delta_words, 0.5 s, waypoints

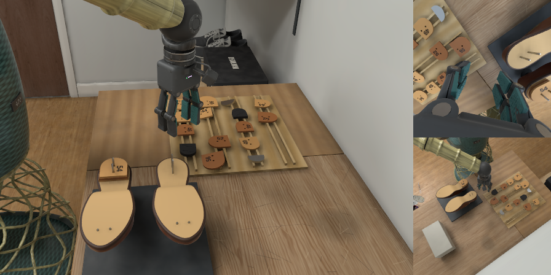R -47 496 767, -1 100 -1, -68 -1 -73, 58. Base. Camera 655, 2 58 82, 100 -3 0

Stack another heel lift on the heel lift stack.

R right 87 down 77 away 91 ccw 33 B500500500
